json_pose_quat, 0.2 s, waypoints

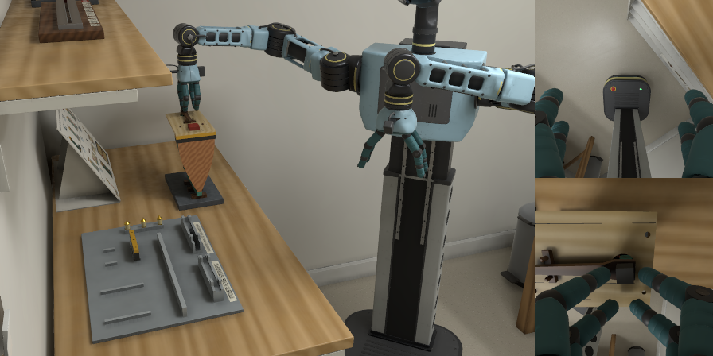R 156 -693 266, 3 1 -100, -73 -69 -3, 25, tips 19 -20 131, 19 22 130, -19 14 130, -19 -13 130. L 474 29 310, 0 0 -100, 0 -100 0, 112, tips 19 66 131, 19 -66 131, -19 -66 131, -19 66 131. Base. Camera 1681 273 822, -83 -38 -41, -41 91 -1
{"right": {"position": [0.156, -0.693, 0.266], "rotation": [0.011, -0.918, 0.396, -0.014], "gripper": 0.025, "thumb": [0.019, -0.020, 0.131], "index": [0.019, 0.022, 0.130], "middle": [-0.019, 0.014, 0.130], "ring": [-0.019, -0.013, 0.130]}, "left": {"position": [0.474, 0.029, 0.310], "rotation": [0.001, -1.000, 0.000, 0.001], "gripper": 0.112, "thumb": [0.019, 0.066, 0.131], "index": [0.019, -0.066, 0.131], "middle": [-0.019, -0.066, 0.131], "ring": [-0.019, 0.066, 0.131]}, "base": [0.000, 0.000, 0.000]}

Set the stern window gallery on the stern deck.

{"right": {"position": [0.156, -0.693, 0.267], "gripper": 0.030, "thumb": [0.019, -0.023, 0.131], "index": [0.019, 0.023, 0.131], "middle": [-0.019, 0.021, 0.131], "ring": [-0.019, -0.021, 0.130]}, "left": {"position": [0.474, 0.028, 0.310], "rotation": [0.000, -1.000, 0.000, 0.001]}, "base": [-0.001, 0.000, 0.000]}
